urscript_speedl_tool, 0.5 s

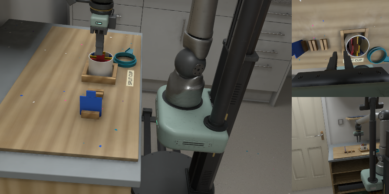R -94 430 886, 0 100 0, -1 0 100, 17. Camera 569, 6 55 83, 99 -12 0

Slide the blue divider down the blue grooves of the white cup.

speedl(in_tool([0.001, -0.239, 0.000, 0.00, 0.00, 0.00]), a=5)
rq_move(200)
